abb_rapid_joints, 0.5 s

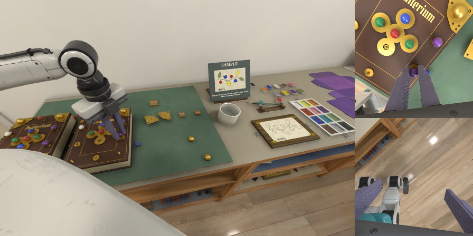R joints 152 67 -115 118 -54 108 -119, 311 -309 295, 0 0 -100, -17 -98 0, 128. L joints 112 88 -107 133 94 -93 129, 307 351 98, 1 0 -100, 99 -10 1, 18. Torso joints 326. Base. Head 27 46. Camera 142 37 476, 62 32 -72, 46 -89 0
T_ROB_R: MoveAbsJ [151.8,67.0,-115.0,117.7,-54.2,108.2,-118.6], vmax, fine, tool0;
T_ROB_R: g_MoveTo 128.0;
T_ROB_L: MoveAbsJ [112.4,87.9,-106.7,133.2,94.3,-93.3,129.3], vmax, fine, tool0;
T_ROB_L: g_MoveTo 17.8;
Set_torso [326.1];
Set_base [0.0,0.0,0.0];
Set_head [27.1,46.0];

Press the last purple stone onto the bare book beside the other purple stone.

T_ROB_L: MoveAbsJ [111.5,87.3,-107.1,132.5,93.5,-92.3,129.1], vmax, fine, tool0;
T_ROB_L: g_MoveTo 0.0;
